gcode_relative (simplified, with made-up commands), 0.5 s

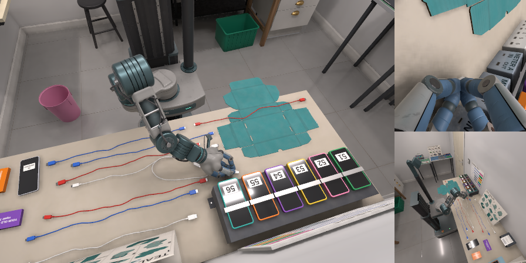R 539 171 844, 30 70 -64, 83 14 54, 0, tips 0 -8 158, 9 0 159, 0 9 159, -9 0 159. Base. Camera 779 -64 1668, -47 17 -86, 29 96 2

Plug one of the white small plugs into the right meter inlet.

G91 G1 X0.0 Y-0.1 Z5.7
M100 (index) -1.9 0.0 -1.7
M100 (middle) 0.0 -0.9 -1.6
M100 (ring) 1.5 0.0 -1.5
